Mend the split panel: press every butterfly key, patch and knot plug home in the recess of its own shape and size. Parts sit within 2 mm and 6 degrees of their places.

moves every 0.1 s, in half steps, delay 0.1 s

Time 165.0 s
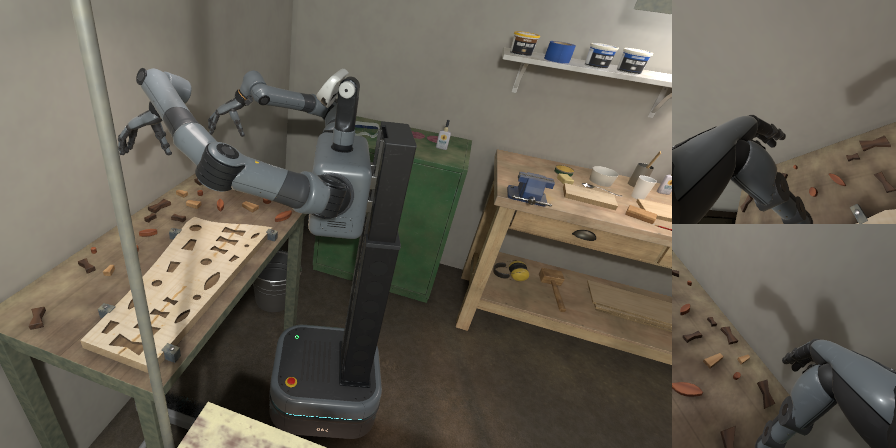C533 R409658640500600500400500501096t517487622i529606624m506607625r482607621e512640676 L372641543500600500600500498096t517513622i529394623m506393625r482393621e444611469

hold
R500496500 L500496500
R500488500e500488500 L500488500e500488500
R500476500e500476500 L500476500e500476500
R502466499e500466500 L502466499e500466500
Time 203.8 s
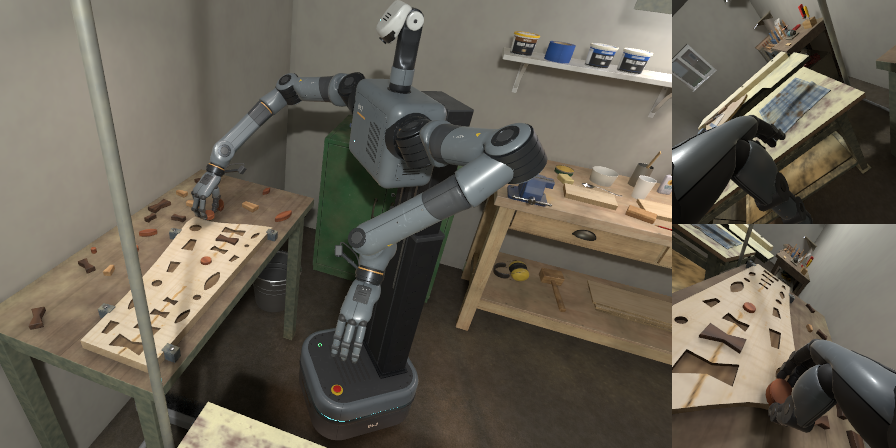C533 R405704564501600499448500415033t517522623i526572625m506571624r486542557e468613639 L526687420500600500531500595096t517513622i529394623m506393625r482393621e591572432

R472514468
R491522489
R498514500
R500504502
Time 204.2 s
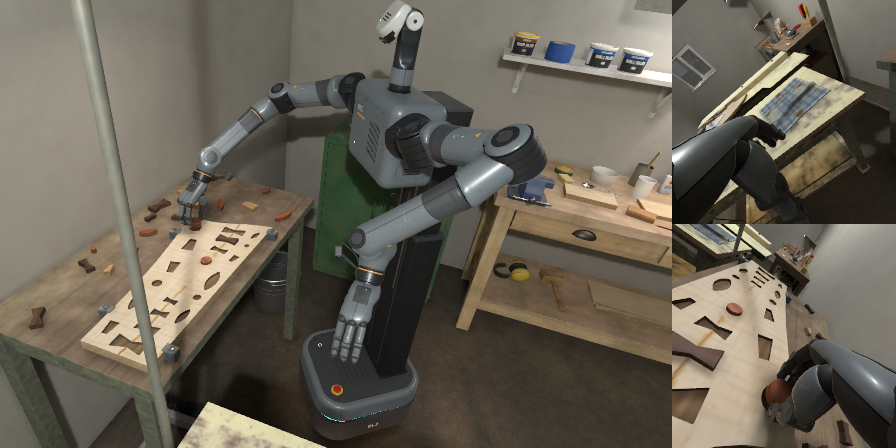C533 R398707555501600500448500415033t517522623i526572625m506571624r486542557e464618630 L526687419501600500531500595096t517513622i529394623m506393625r482393621e591572432

hold
hold
hold
hold
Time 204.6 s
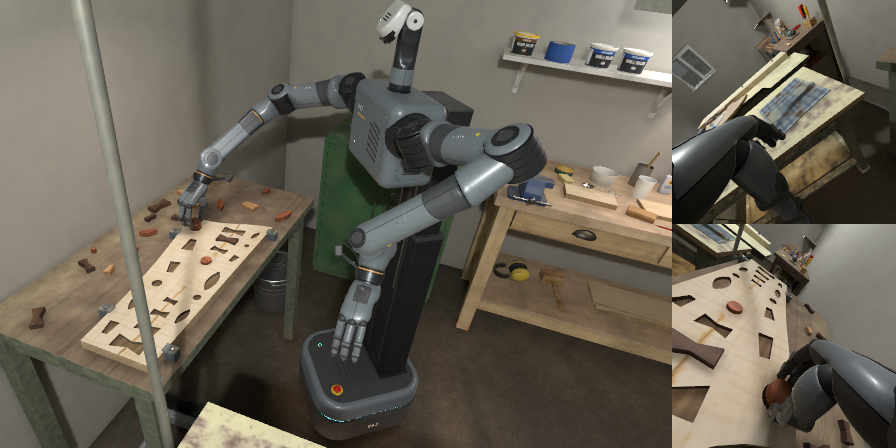C533 R398708555500600499448499415033t517522623i526572625m506571624r486542557e464618630 L526687420500600500531500595096t517513622i529394623m506393625r482393621e591572432

hold
hold
R500504500498500500500
R500508500496500498500
R500510500
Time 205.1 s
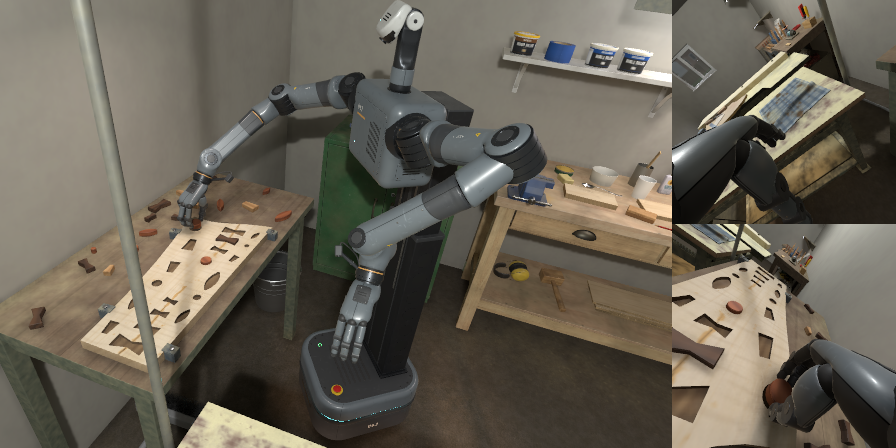C533 R398708555500600498448499415033t517522623i526572625m506571624r486542557e464619630 L526687420500600500531500595096t517513622i529394623m506393625r482393621e591572432

R500508500
R500506502
R500506500
R500504500
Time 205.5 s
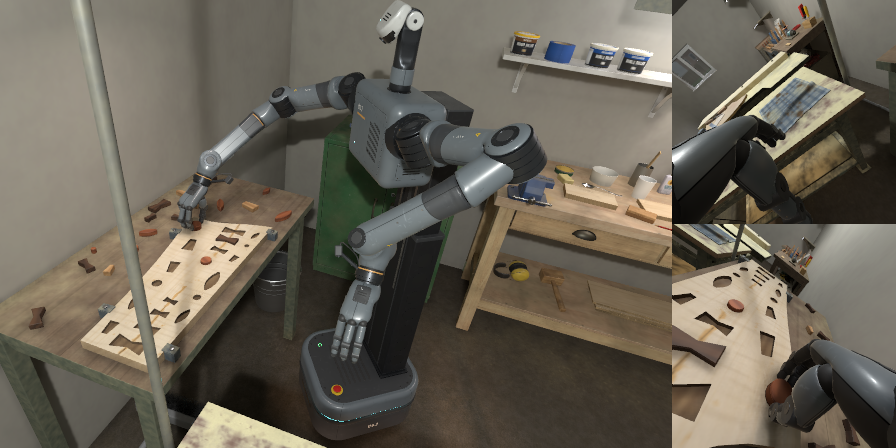C533 R398710555501600498448498415033t517522623i526572625m506571624r486542557e465621630 L526687420500600500531500595096t517513622i529394623m506393625r482393621e591572432

hold
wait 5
R500500500t500505499i500497499m500498499
R500502500t501500500i500499500m500499500
Rt500499500i500501500m500501500
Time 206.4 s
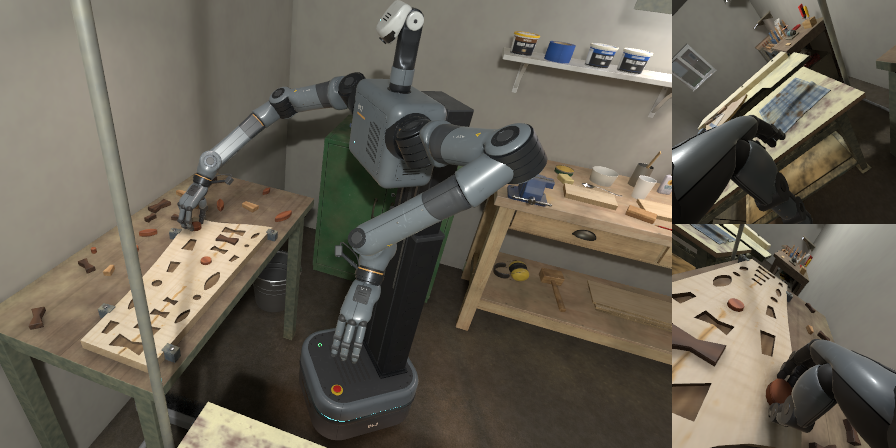C533 R398710555501600498448498415034t517522623i526572625m506572624r486542557e465621629 L526687420500600500531500595096t517513622i529394623m506393625r482393621e591572432

R500500500t500499500i500502500m500502500
R500498500t500498500i500503500m500503500
R500494500t500497500i500503500m500503500
R500486502t500496500i500504500m500504500
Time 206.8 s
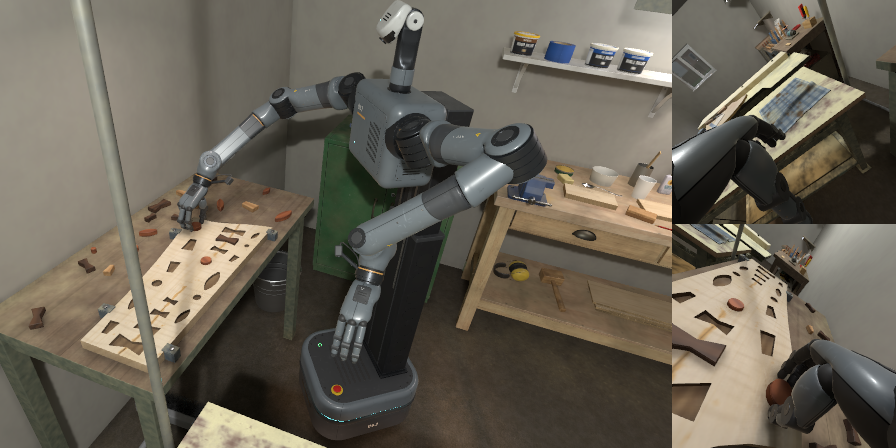C533 R398710555501600498448498415038t517520623i526574625m506574625r486542557e465621629 L526687420500600500531500595096t517513622i529394623m506393625r482393621e591572432

R502482504r500499505
R507484511r500498506
R511488515r500498507
R511494519502500500500r500499505
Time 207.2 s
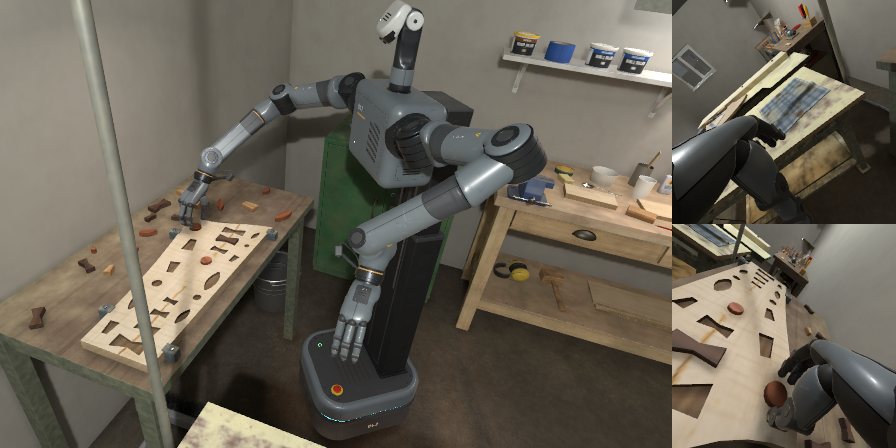C533 R399707557501600498448498415045t517516623i526578625m506577625r487541562e465619632 L526687420500600500531500595096t517513622i529394623m506393625r482393621e591572432

R513500519r500500504
R511504517502500502500
R509510513
R505514508
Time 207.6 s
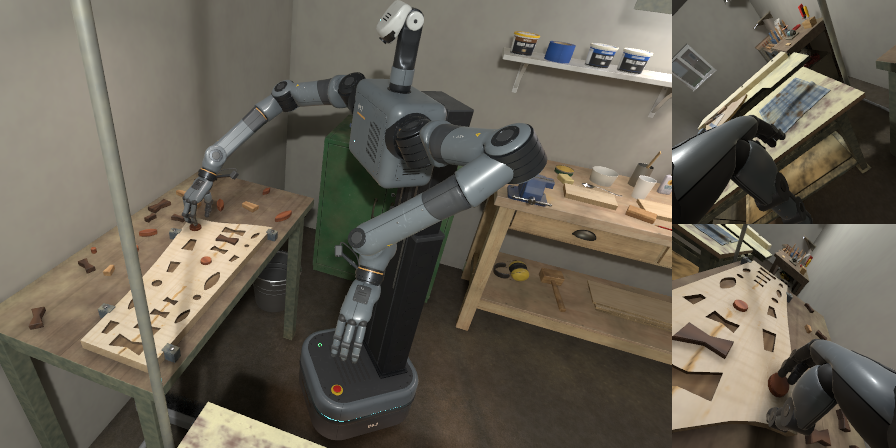C533 R401707561500600499448499415045t517516623i526578625m506577625r487540566e466617635 L526687420500600500531500595096t517513622i529394623m506393625r482393621e591572432

R502516502
R500512500
hold
hold
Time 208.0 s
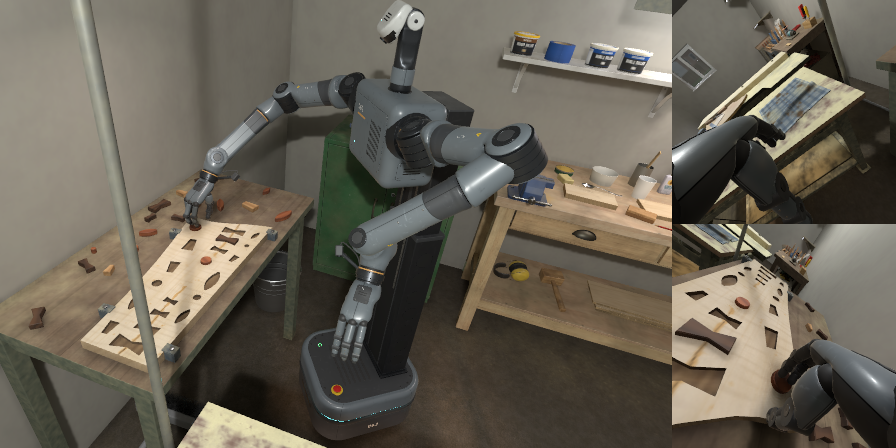C533 R401709561499600498448498415044t517516623i526577625m506577624r487540567e467618635 L526687420500600500531500595096t517513622i529394623m506393625r482393621e591572432

hold
R509490513t500501500i500499500m500499500
R520474526502502498500
R537474549i500499500
R557490572500504500500
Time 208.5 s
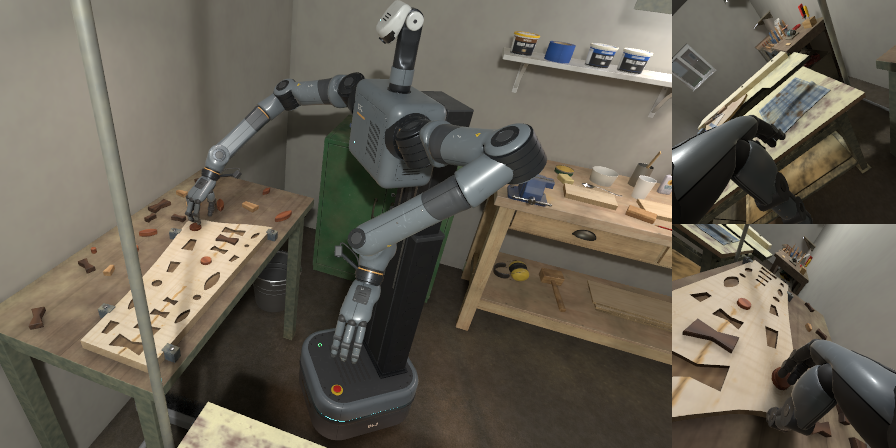C533 R403706564500600499447499415044t517517623i526576625m506577624r487540567e468615639 L525688420501600500531500595096t517513622i529394623m506393625r482393621e591572432

R564498583500508500500
R564498583500508500500
R562500583500506498500
R562502583500506498500
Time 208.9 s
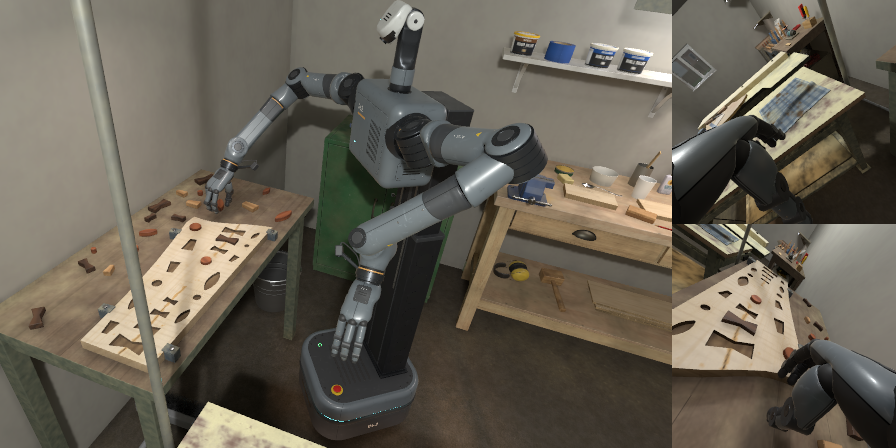C533 R416705581499600499443499418043t517517623i526576625m506576624r487540567e479607653 L526687420500600500531500595096t517513622i529394623m506393625r482393621e591572432

R562502581500508500500
R563502579500508500500
R555508570500506500500
R544518557500504500500
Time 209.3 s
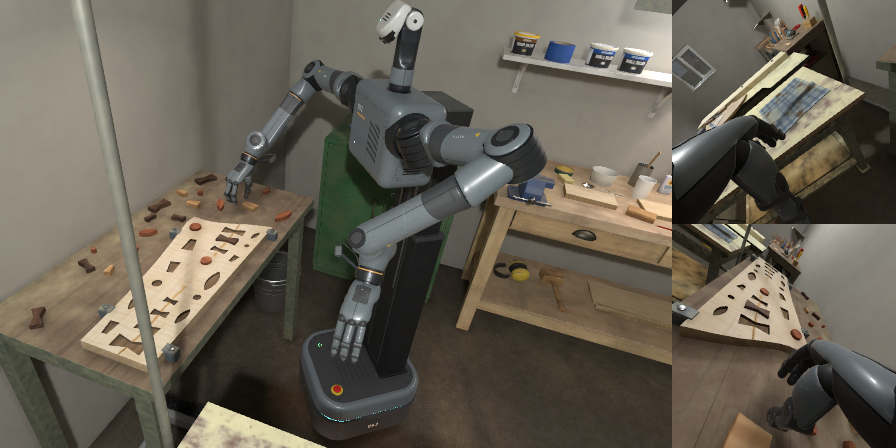C533 R430705599499600500439499421043t517517623i526576625m506576624r487540567e494602664 L526687420500600500531500595096t517513622i529394623m506393625r482393621e591572432

R524528532
R507532511500502498500
R500520500
hold
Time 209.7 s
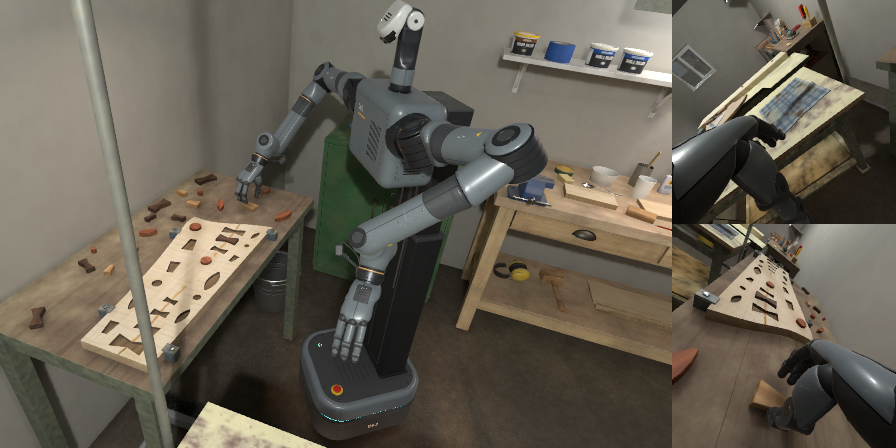C533 R436710607499600499437499422043t517517623i526576625m506576624r487540567e501605667 L526687420500600500531500595096t517513622i529394623m506393625r482393621e591572432

hold
R502500502
hold
hold
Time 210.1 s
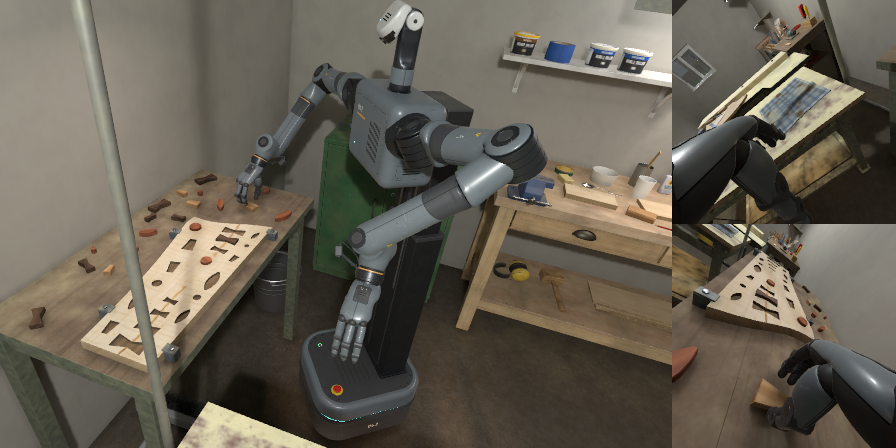C533 R436711606500600500437500422043t517517623i526576625m506576624r487540567e501605667 L526687420500600500531500595096t517513622i529394623m506393625r482393621e591572432

hold
R500510500
R502520500t500502500i500497500m500498500
R502526500t500508500i499492500m500492500
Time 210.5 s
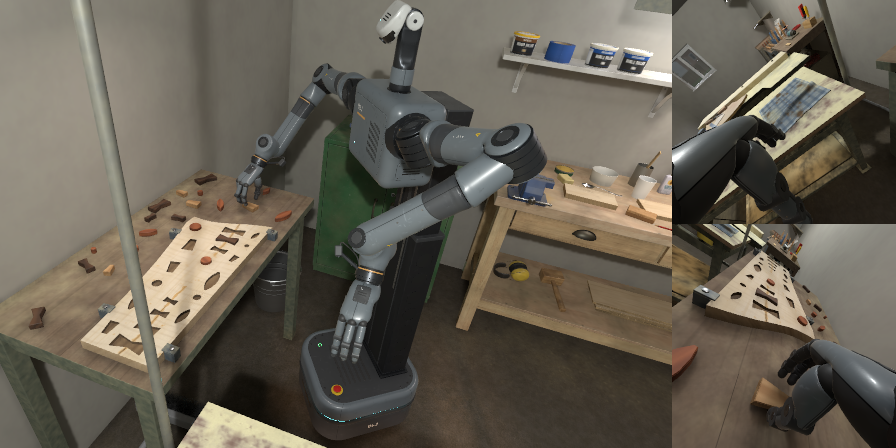C533 R436712607500600500437500422043t517517623i526576625m506576624r487540567e501606667 L526687420500600500531500595096t517513622i529394623m506393625r482393621e591572432

R500526500t500502500i500497500m500498500
R500516500t500505500i500498500m500498500r500500499
R500506502t500501500i500498500m500498500r500499500
Rt500504500i500495500m500495500r500500501
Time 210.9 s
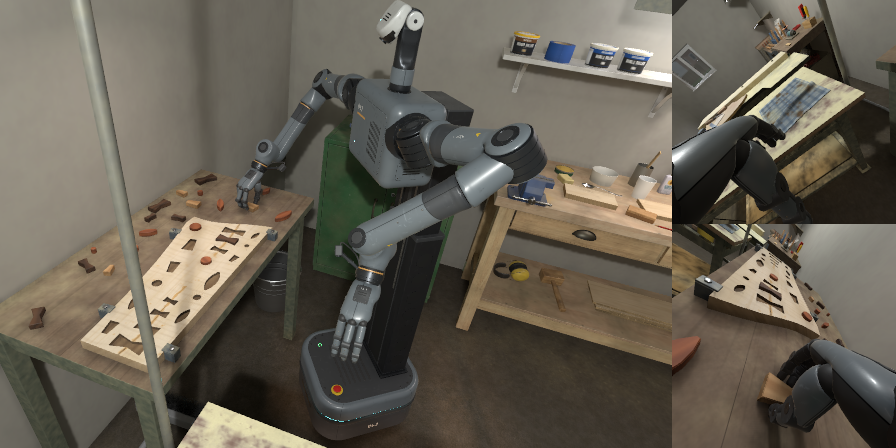C533 R436717607500600500437500422035t517521624i526572625m506572624r487540566e501610666 L526687420500600500531500595096t517513622i529394623m506393625r482393621e591572432

Rt500504500i499495500r500500501
Rt500505500i500495500m500495500
Rt500504499i500498499m500499499r500500499
Rt501508498i500496499m500497499r500500497
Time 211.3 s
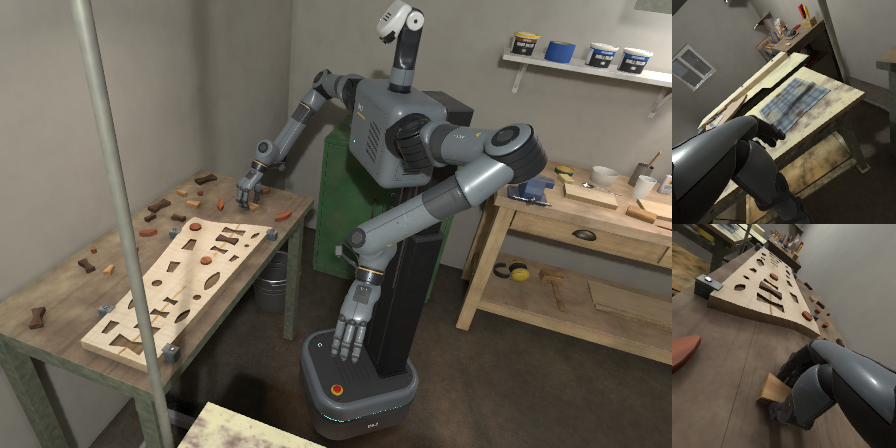C533 R436717607500600500437500422028t517523624i525568625m506568625r487540567e502611666 L526687420500600500531500595096t517513622i529394623m506393625r482393621e591572432

Rt501513497i500494498m500496498
Rm500495498r500500497
Rt501513497i499492498m500494498r500500497
R500496498r500500497
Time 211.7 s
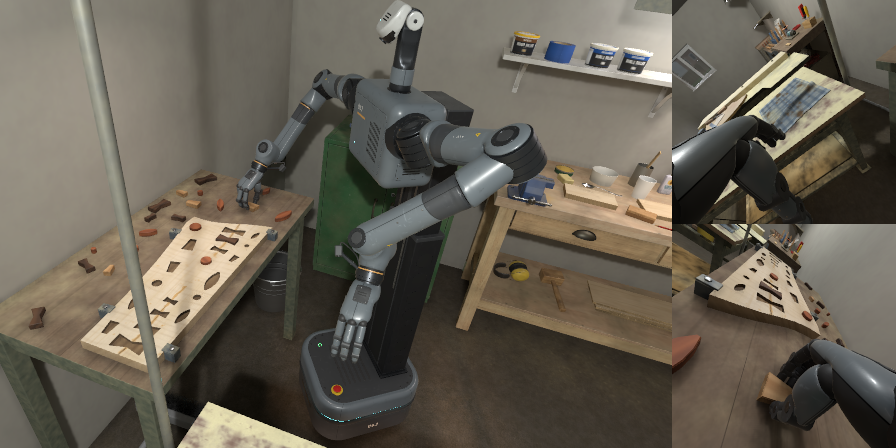C533 R436717607500600500437500422027t517525623i525568625m506568624r487540564e502611666 L526687420500600500531500595096t517513622i529394623m506393625r482393621e591572432

R498470498500504500500r500500497
R496444496500508500500r500500497
R493450485500512500500
R490470475500514500500r500501497
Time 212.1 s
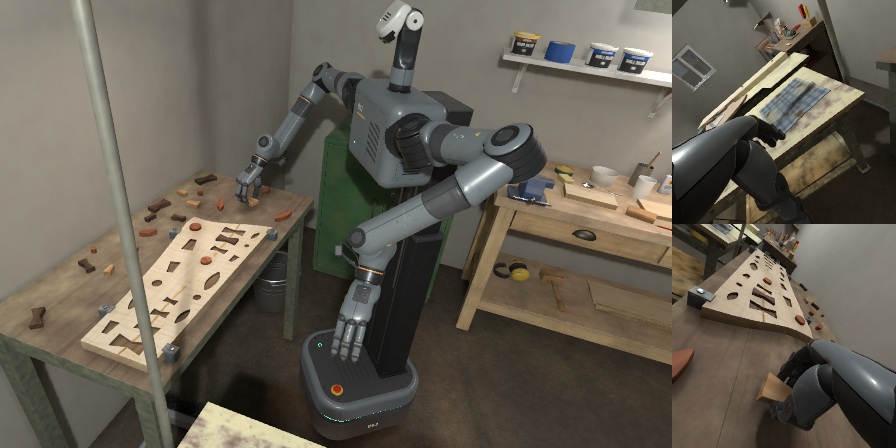C533 R436709606500600500434500425026t517525623i525568625m506568624r487540560e501604667 L526687420500600500531500595096t517513622i529394623m506393625r482393621e591572432

R486480471500514500500
R486480471500516500500
R484482467500516500500r500501499
R479488458500518500500
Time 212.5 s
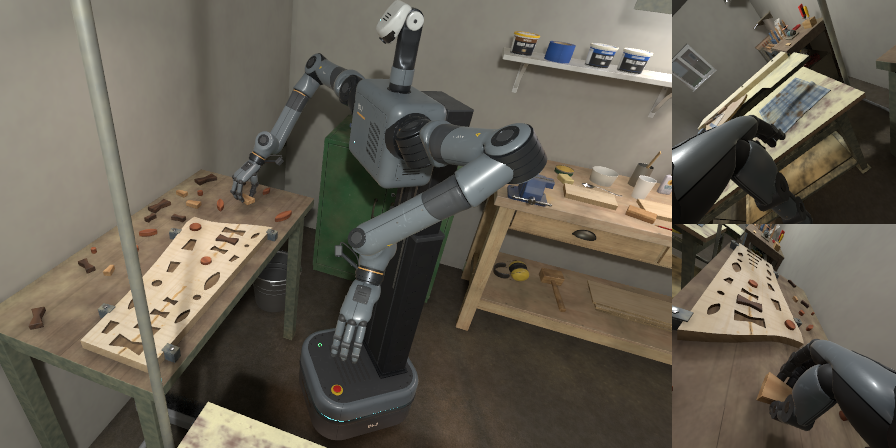C533 R433705600500600500425499434026t517525623i525568625m506568624r487541558e494596664 L526687420501600500531500595096t517513622i529394623m506393625r482393621e591572432

R476496450500520500500
R474500446502522500500e458508473
R469502436502526500500
R464502421500532500500
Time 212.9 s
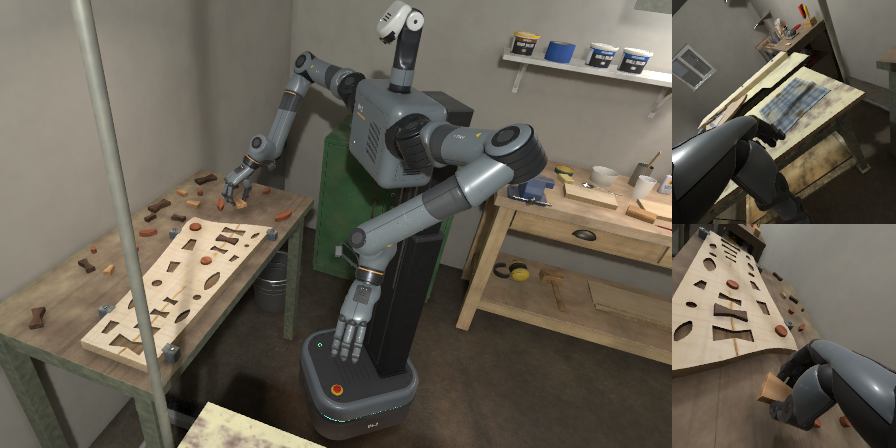C533 R427704588500600500415500447026t517525623i525568625m506568624r487542557e483595658 L526687420501600500531500595096t517513622i529394623m506393625r482393621e591572432

R460498411500536502500
R458498411500536502500
R458498411500536500500e441534428
R458498411500536500500e444532420
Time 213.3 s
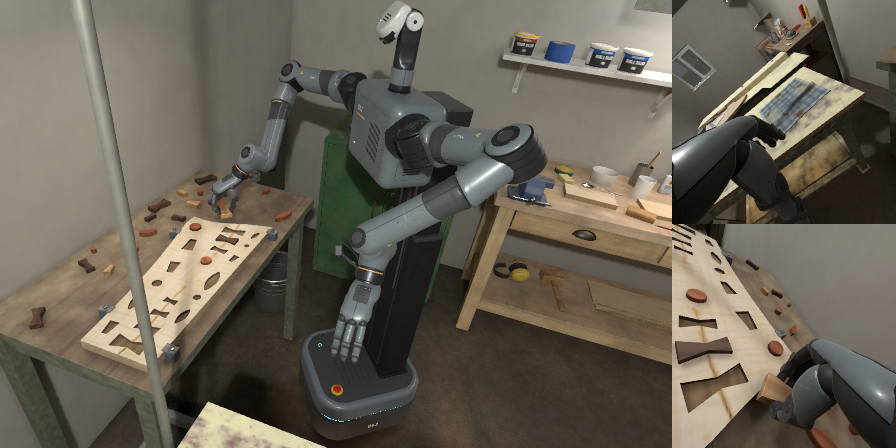C533 R419704570500600499404500471026t517525623i525568625m506568624r487542557e471602646 L526687420500600500531500595096t517513622i529394623m506393625r482393621e591572432

R456498409500538502500e450534414
R456498409500538502500e455536404
R455498406500536502500e463536399
R455498403500536502500e470534390
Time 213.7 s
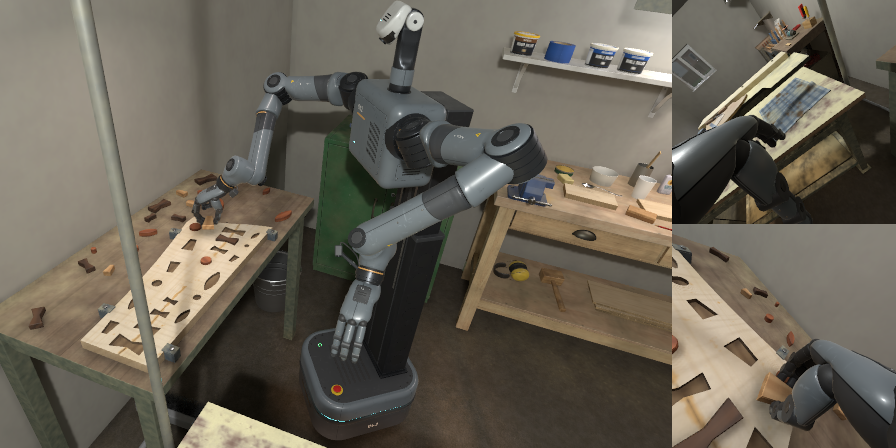C533 R409704550500600499400500499026t517525623i525568625m506568624r487542557e460609627 L526687420501600500531500595096t517513622i529394623m506393625r482393621e591572432

R458498409500532500500
R464500421500526500500
R478510450500518502500
R491524481500510502500
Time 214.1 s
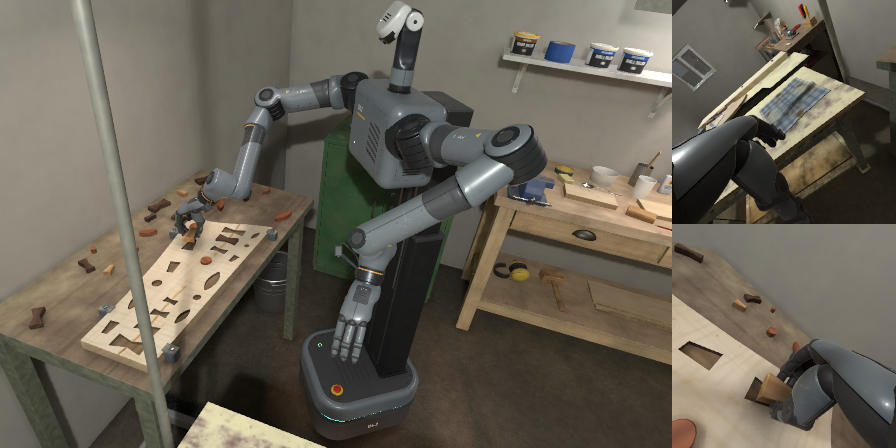C533 R401705531501600499402501522026t517525623i525568625m506568624r487542557e455615605 L526688419501600500531500595096t517513622i529394623m506393625r482393621e591572432

R498520498
hold
hold
hold
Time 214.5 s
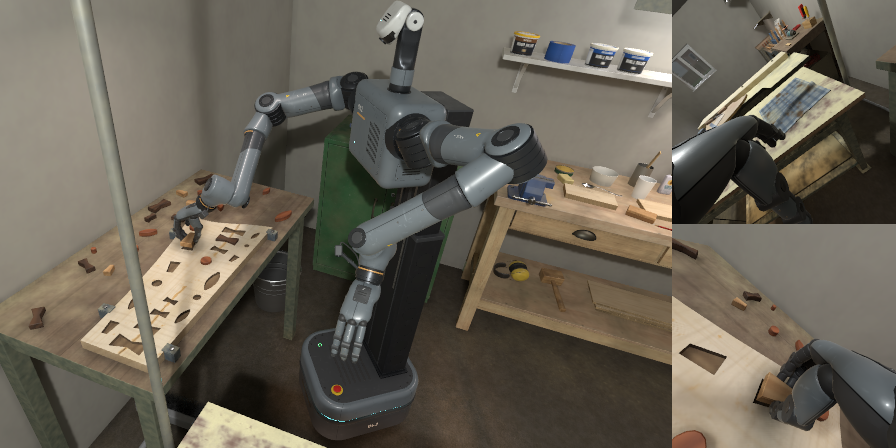C533 R400708530500600499403501525026t517525623i525568625m506568624r487542557e456619600 L526687420500600500531500595096t517513622i529394623m506393625r482393621e591572432

hold
hold
R500500502500502500500
hold
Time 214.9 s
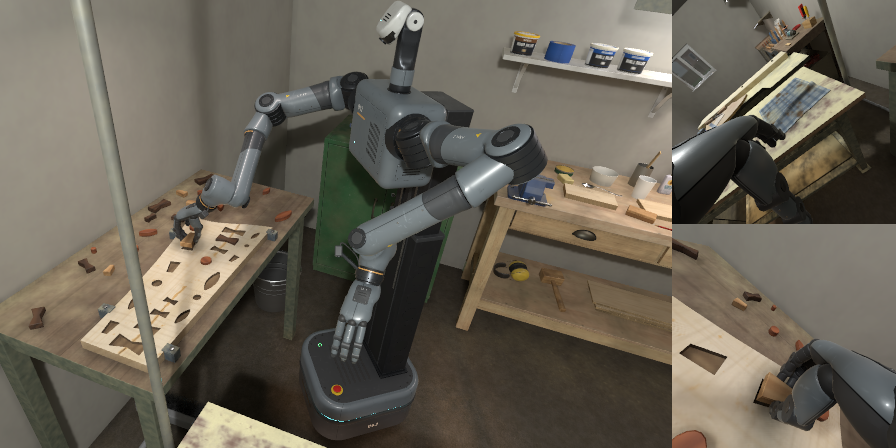C533 R400708530500600499403500525026t517525623i525568625m506568624r487542557e456619600 L526687419500600500531500595096t517513622i529394623m506393625r482393621e591572432

hold
hold
R500506500500498500500
R500512502
R500510502498498502500
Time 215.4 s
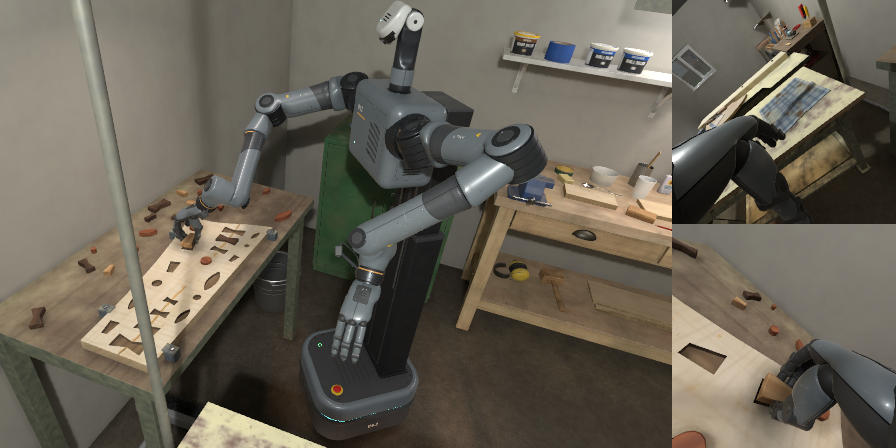C533 R400709530500600499403501525026t517525623i525568625m506568624r487542557e456619600 L526687420500600500531500595096t517513622i529394623m506393625r482393621e591572432

R500508500
R500508500500500500500
R502508500
hold
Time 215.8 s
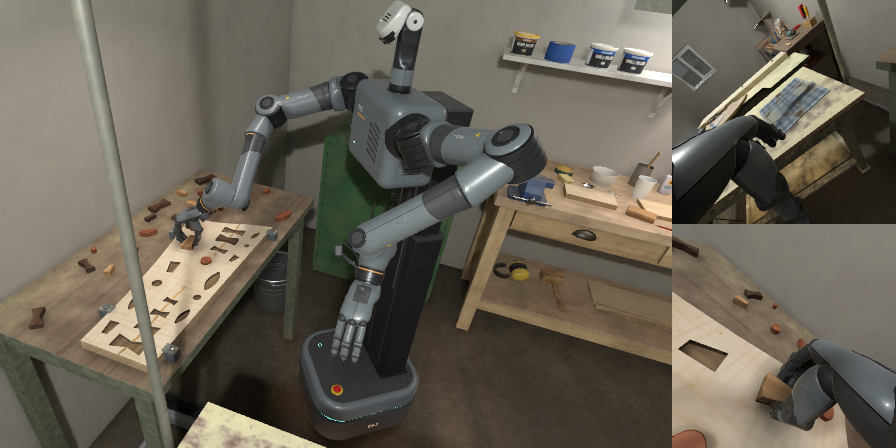C533 R400711530500600499403500524026t517525623i525568625m506568624r487542557e457621600 L526687420500600500531500595096t517513622i529394623m506393625r482393621e591572432

hold
hold
hold
hold
hold
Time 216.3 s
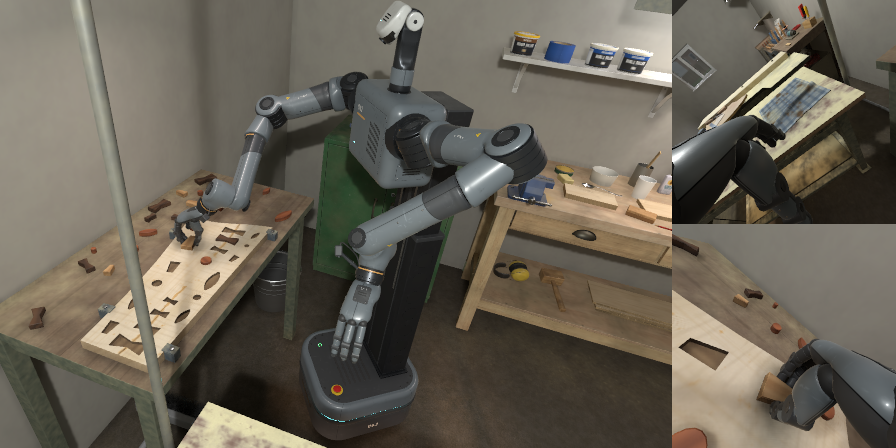C533 R400711531500600499403500524026t517525623i525568625m506568624r487542557e457621600 L526687420500600500531500595096t517513622i529394623m506393625r482393621e591572432

hold
R500502500t501506499i500496499m500497499
Rt500501500i500499500m500499500
R500500500t500499500i500501500m500501500
R500498500t500499500i500502500m500502500
R500496500t500498500i500503500m500503500
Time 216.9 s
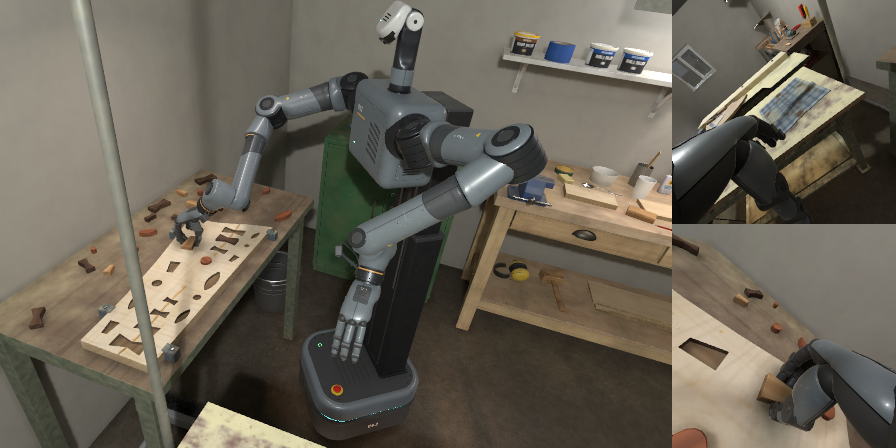C533 R400711531500600499403500524029t516523624i525569625m506569624r487542557e457621599 L526687420500600500531500595096t517513622i529394623m506393625r482393621e591572432

R500492500t500498500i500503500m500503500
R500486500t500497500i500503500m500503500
R506482500i500503500m500503500r500499504
R520484495r500499505e496486506
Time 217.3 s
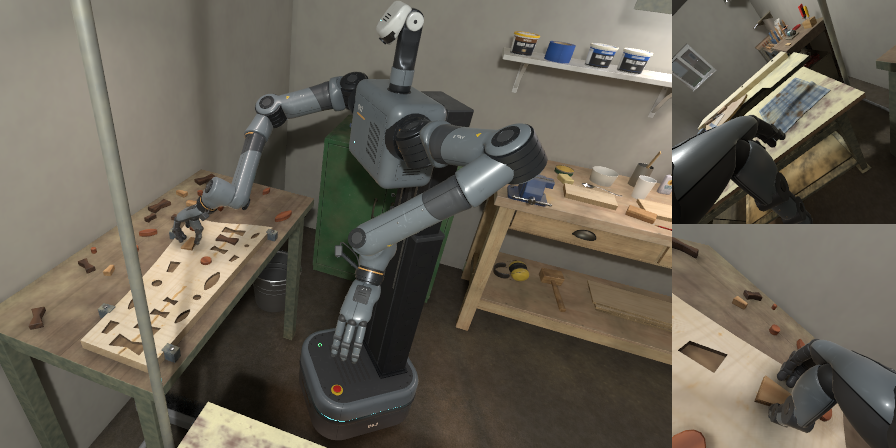C533 R400709531500600499403500524035t516521624i526572625m506572624r487542557e457620600 L526687420500600500531500595096t517513622i529394623m506393625r482393621e591572432

R530490494r500499505
R529498494502500498500r500499506
R518508495
R508514497
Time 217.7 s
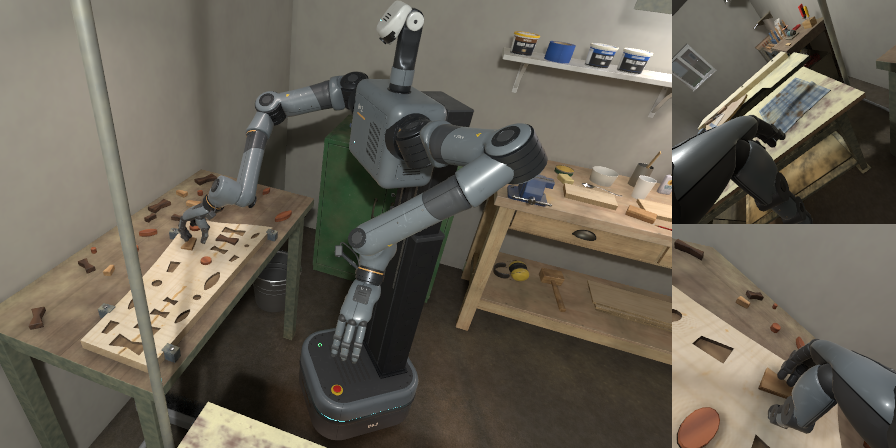C533 R406708529500600499403500524037t516520624i526574625m506574624r487540564e456618601 L526687420500600500531500595096t517513622i529394623m506393625r482393621e591572432

R502516500r500500502
R500512500
hold
hold
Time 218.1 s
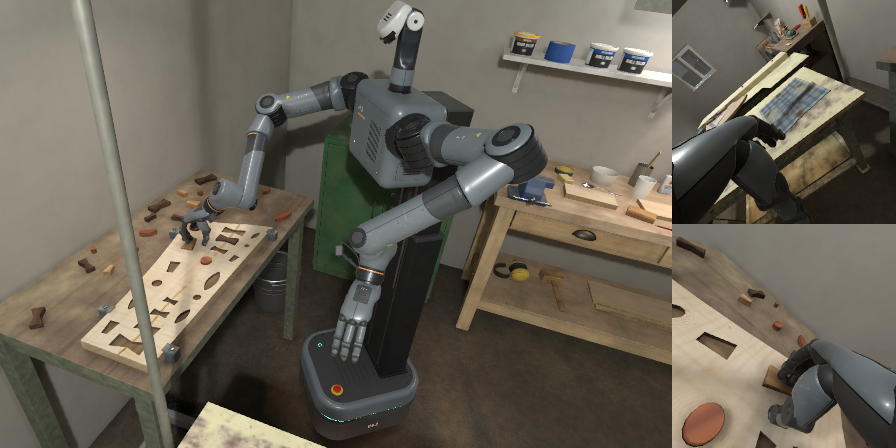C533 R406709529500600499403500524037t516520624i526573624m506574624r487540567e457620600 L526687420500600500531500595096t517513622i529394623m506393625r482393621e591572432

R502508500i500501500
R504504502t500503500i500498500m500498500
R507488515500502498500t500505500i500496500m500496500
R512470533m500496500
R522472562500504500500t501502500i500499500m500499500e498470562
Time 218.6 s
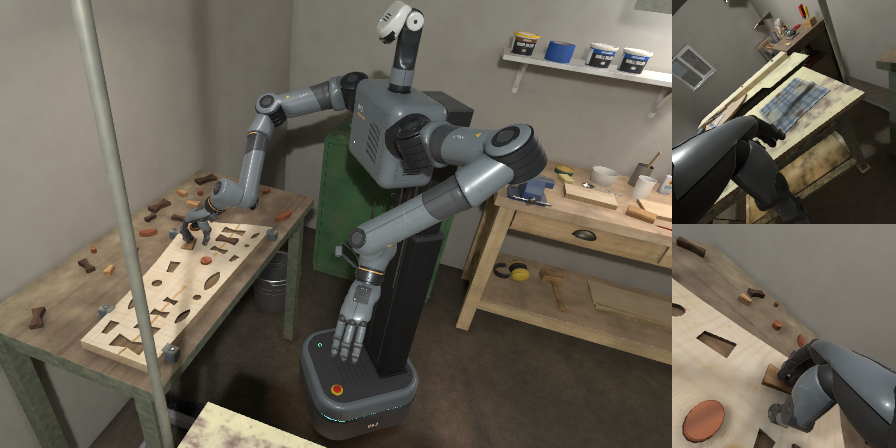C533 R407709530500600500403500525034t516522624i526572624m506572624r487540567e456619602 L526688419501600500531500595096t517513622i529394623m506393625r482393621e591572432

R534490589500506500500t501506499i500498500m500498500r500500498e506474579
R537500601500508498500t500501500i500499500m500499500r500500499e516480587
R537502603500508498500t500505499i500497500m500497500r500500499e522480586
R537502601500508500500t500498500i500500501m500499500r500500501e526478582
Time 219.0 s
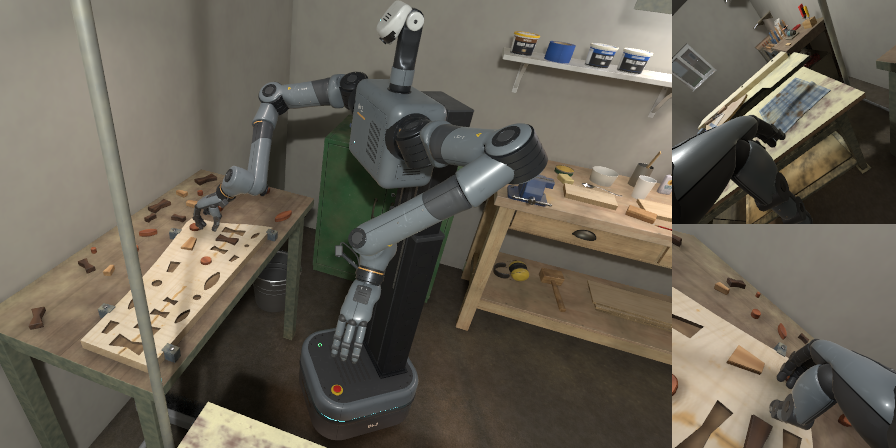C533 R413705547500600499404500529026t517527623i526569624m506569624r487540566e458614618 L526687420500600500531500595096t517513622i529394623m506393625r482393621e591572432

R537500599500508500500i500501500e529476574
R539500601500510498500t500497501i500501500m500501500
R539500601500510498500
R539502603500508500500
